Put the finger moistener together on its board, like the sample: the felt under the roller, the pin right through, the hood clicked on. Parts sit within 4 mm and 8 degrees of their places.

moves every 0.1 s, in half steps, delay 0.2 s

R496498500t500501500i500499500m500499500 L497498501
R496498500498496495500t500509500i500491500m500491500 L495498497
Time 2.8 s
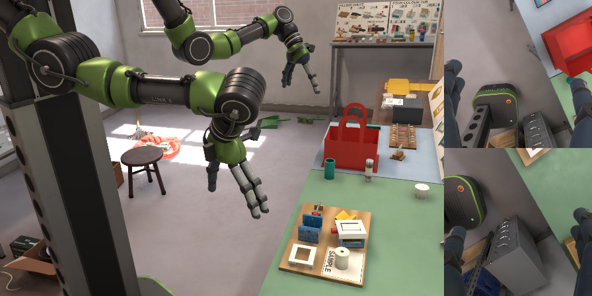C525 R497608423509600500566494425126t500425646i512574647m488574647e422536434 L556602589510599504559497419126t500575645i512426647m488426647e468555553

R496500500497492488500t500512500i500488500m500488500 L489498495
R492500498492480474500t500511500i500489500m500489500 L479498488
R487500499487466461500t500510499i500490499m500490499 L468496483
R480500495483448452500t500511500i500489500m500489500 L460496477
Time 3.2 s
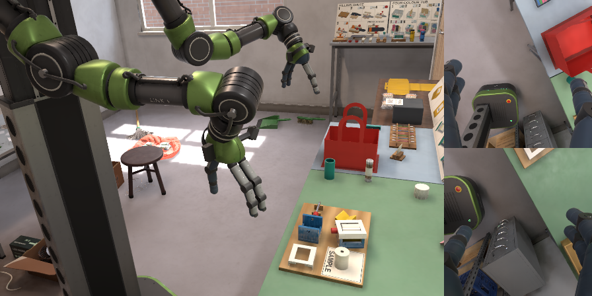C525 R497608423515599498569489428108t500436646i512562647m488562647e418540435 L555602588510599504559497419126t500575645i512426647m488426647e467555553

R471500491479434450500t500511500i500489500m500489500 L453496473
R465502486477424454500t500512500i500488500m500488500 L450498470
R459504479474416461500t500511500i500489500m500489500 L448498469
R453504473472412471500t500511500i500489500m500489500 L448500469
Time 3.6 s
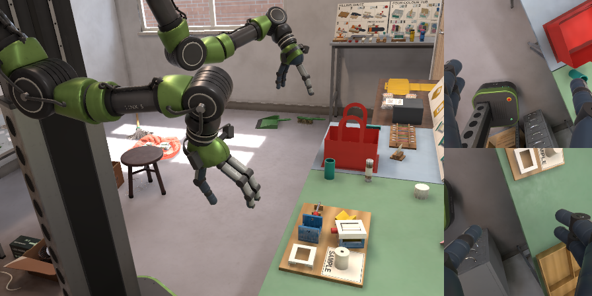C525 R494608421542591498582462457083t500449646i512549647m488549647e403551439 L548602584510599504559497419126t500575645i512426647m488426647e461558549

R447504471469410481500t500511500i500488500m500488500 L448500469
R444506469469408490500t500507500i500494500m500494500 L448500469
R441506466468408498500t500509498i500493499m500493499 L448498469
R439506465469408505500t500504500i500496500m500496500 L448498469
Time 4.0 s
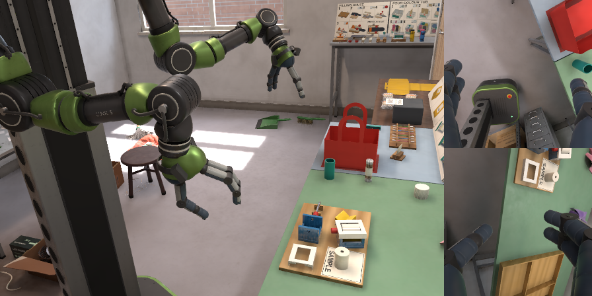C525 R487608417552585509585447508057t500462646i512537647m488537647e391557441 L540602579510599504559497419126t500575645i512426647m488426647e453561543

R439504465469408514500t500509499i500493499m500493499 L448498469
R441504466470408521500t500520495i500484497m500484497 L448498469
R445502467472410527500t500506499i500495499m500495499 L446498468
R450504470473412534500t500494501i500503501m500503501 L446498468
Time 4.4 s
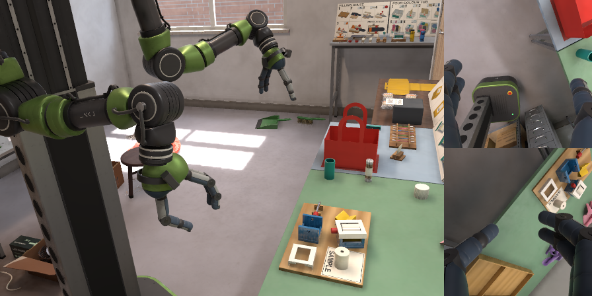C525 R477610411540590519569457558038t500473644i512528646m488528646e387558442 L532602574510599504559497419126t500575645i512426647m488426647e445562538

R453504473475414539500t500488503i500508502m500508502 L447498471
R460502477477414544500 L449500472
R466502479480416548500 L453500473
R471502482483418554500 L460500477
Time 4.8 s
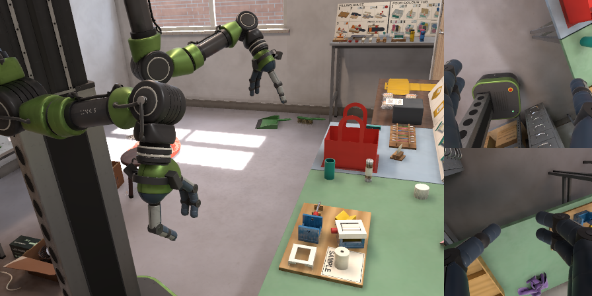C525 R470611407515597519542476587044t500469645i512530646m488530646e388558441 L525602569510599504559497419126t500575645i512426647m488426647e439563534

R476502486486422558500 L470498484
R481502489486426562500 L481498489
R487502494489428566500
R491502496493434567500
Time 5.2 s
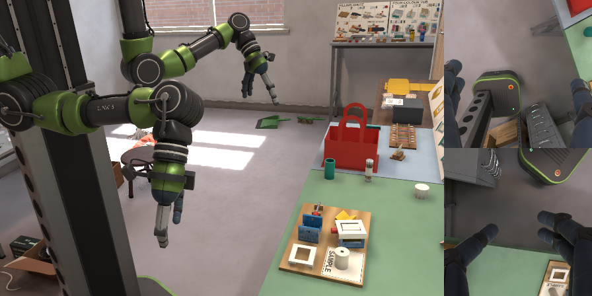C525 R464611403473596506497493600047t500467645i512532647m488532647e396555442 L519602565510599504559497419126t500575645i512426647m488426647e433563530

R494502499495440566500
R496502500498452556500 L497498501
R497500501499464544500
R497500501501478527500
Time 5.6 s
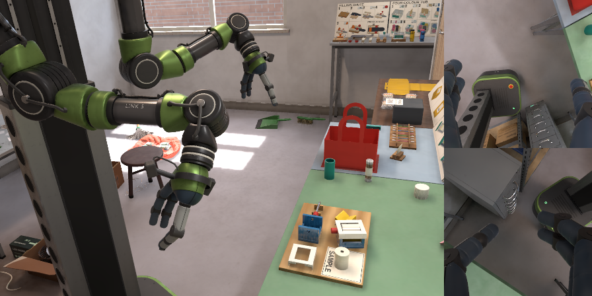C525 R463612402441579487466489593047t500467645i512532647m488532647e406550443 L519602565510599504559497419126t500575645i512426647m488426647e432563529

hold
hold
hold
hold
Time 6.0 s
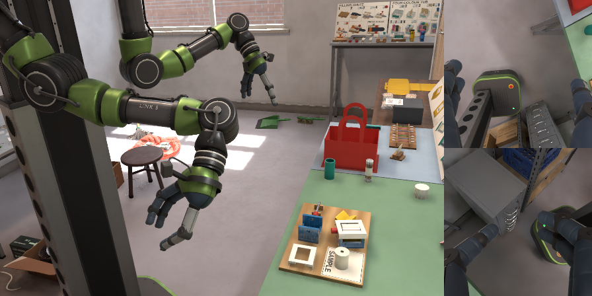C525 R463611402433572481458484590047t500467645i512532647m488532647e410547443 L519602565510599504559497419126t500575645i512426647m488426647e432563529

R497498501
hold
L496498500
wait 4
B503502504
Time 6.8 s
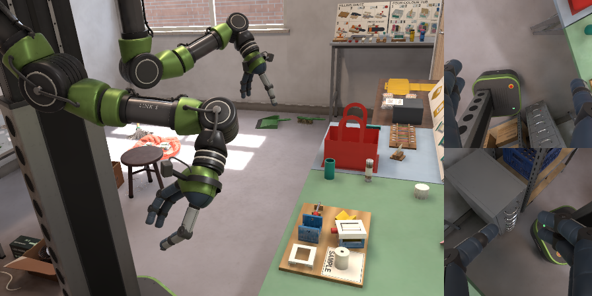C525 R463611402433572482458484590047t500467645i512532647m488532647e410547443 L518602565510599504559497419126t500575645i512426647m488426647e432563529

B509508513
B518517526
B526526539
B533534551
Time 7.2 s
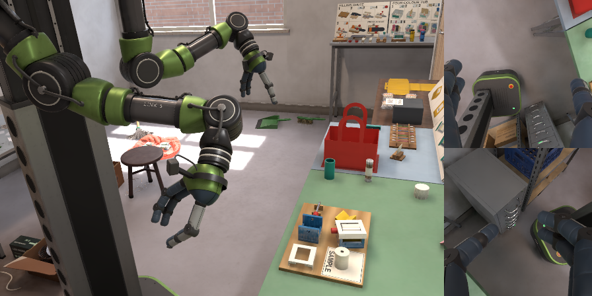C525 R470611405434573479455485588047t500467645i512532647m488532647e417547444 L519601570511599505562497421126t500575645i512426647m488426647e436563531

B539540559
B543544566
B545547570
B546548571
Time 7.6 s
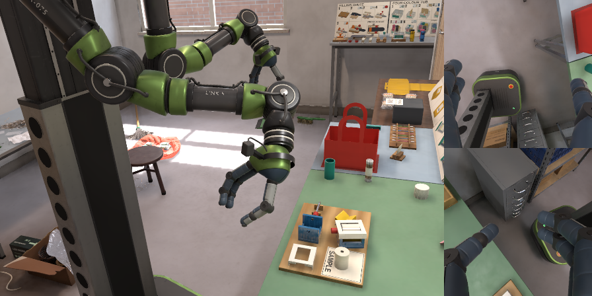C525 R510612423438572468441484579047t500467645i512532647m488532647e450547452 L531602594509599506574498433126t500575645i512426647m488426647e454563541

L492496503 B545546569
B542543565
B537539559
B532533550
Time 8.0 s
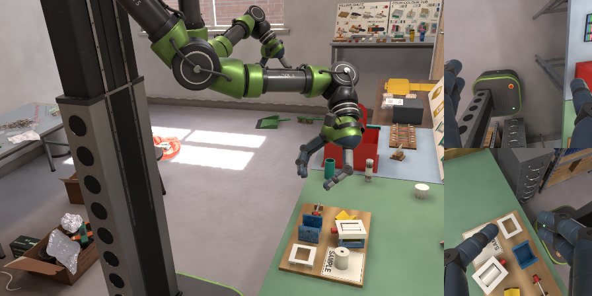C525 R552612453446572456426484565047t500467645i512532647m488532647e486547469 L537602624507599508586498450126t500575645i512426647m488426647e473563557

B525525538
B517516525
B508507512
hold
